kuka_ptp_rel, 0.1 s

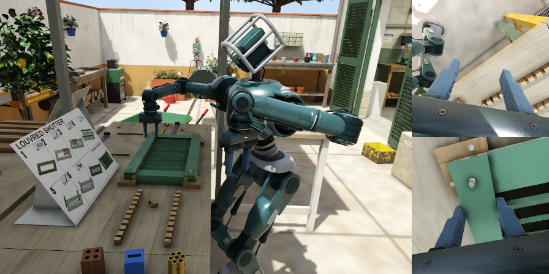R joints 83 77 -85 112 88 -89 -24, 397 -365 54, 1 0 -100, -87 49 0, 44. L joints 127 78 -110 112 -77 103 133, 374 382 186, 0 0 -100, 99 15 0, 58. Torso joints 352. Base. Camera 843 1030 569, -46 -82 -34, -88 48 3

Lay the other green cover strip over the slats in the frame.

R: GRIP(34.0)
